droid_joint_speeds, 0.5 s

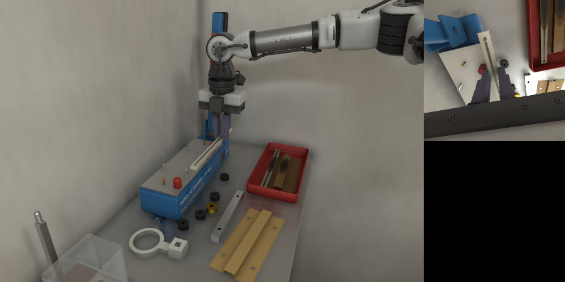R joints 51 102 -101 85 -77 81 100, 811 -99 120, 0 0 -100, -93 -37 0, 15. Torso joints 688. Base. Camera 345 405 428, 64 -64 -43, -71 -71 0

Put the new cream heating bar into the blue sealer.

[-0.20, -0.02, -0.02, -0.10, 0.00, 0.00, 0.10, 0.92, 0.000, 0.000, 0.000, 0.000]
